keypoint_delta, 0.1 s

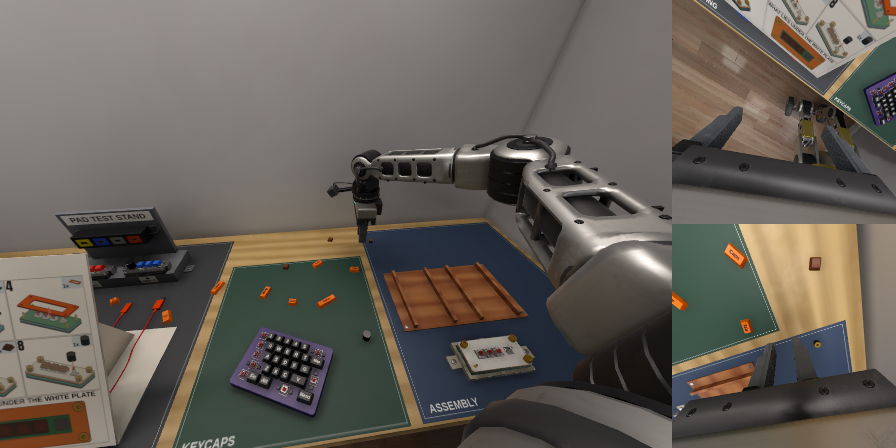R 75 403 510, 0 100 0, -1 0 100, 24. L -397 220 -12, 0 100 0, 88 0 48, 110. Base. Head -29 36. Camera 1300, 0 58 81, 100 0 0

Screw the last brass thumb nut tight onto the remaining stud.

R515507518518500504482500496 L500500500 B500500500 E500500
